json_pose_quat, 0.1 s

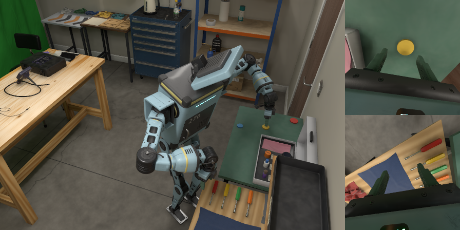R 392 -245 978, 1 0 -100, -21 98 0, 70. L 272 533 887, 8 4 -100, -46 89 0, 71. Base. Camera 959 -985 2192, -58 51 -63, 66 75 0
{"right": {"position": [0.392, -0.245, 0.978], "rotation": [0.003, -0.108, 0.994, 0.001], "gripper": 0.070}, "left": {"position": [0.272, 0.533, 0.887], "rotation": [0.043, -0.235, 0.971, 0.012], "gripper": 0.071}, "base": [0.000, 0.000, 0.000]}

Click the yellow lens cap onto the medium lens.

{"left": {"position": [0.269, 0.541, 0.881], "rotation": [0.043, -0.236, 0.971, 0.013]}}
